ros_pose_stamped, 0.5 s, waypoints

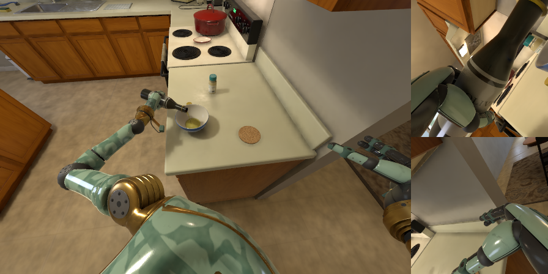R 377 -85 1215, 55 80 -25, 78 -59 -21, 81, tips 13 -10 103, 18 89 104, 3 90 105. L 386 510 1005, 66 41 -63, -63 -15 -76, 15, tips 11 -19 102, 18 -49 103, 7 -45 104. Camera 111 48 1428, 45 35 -82, 61 -79 0
right_pose: {position: {x: 0.3774, y: -0.0849, z: 1.2151}, orientation: {x: -0.734, y: -0.290, z: -0.508, w: 0.345}}
right_gripper: {position: 0.0806}
right_thumb: {thumb_x: 0.0126, thumb_y: -0.0103, thumb_z: 0.1033}
right_index: {index_x: 0.0178, index_y: 0.0890, index_z: 0.1043}
right_middle: {middle_x: 0.0034, middle_y: 0.0896, middle_z: 0.1053}
left_pose: {position: {x: 0.3865, y: 0.5100, z: 1.0048}, orientation: {x: -0.740, y: 0.516, z: -0.173, w: 0.396}}
left_gripper: {position: 0.0154}
left_thumb: {thumb_x: 0.0115, thumb_y: -0.0189, thumb_z: 0.1022}
left_index: {index_x: 0.0181, index_y: -0.0490, index_z: 0.1025}
left_middle: {middle_x: 0.0071, middle_y: -0.0449, middle_z: 0.1038}

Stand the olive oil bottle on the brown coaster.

right_pose: {position: {x: 0.3774, y: -0.0851, z: 1.2151}, orientation: {x: -0.734, y: -0.289, z: -0.508, w: 0.345}}
left_pose: {position: {x: 0.3868, y: 0.5080, z: 0.9927}, orientation: {x: -0.762, y: 0.498, z: -0.216, w: 0.354}}
left_gripper: {position: 0.0001}
left_thumb: {thumb_x: 0.0162, thumb_y: -0.0514, thumb_z: 0.0903}
left_index: {index_x: 0.0167, index_y: -0.0340, index_z: 0.0970}
left_middle: {middle_x: 0.0046, middle_y: -0.0342, middle_z: 0.0985}
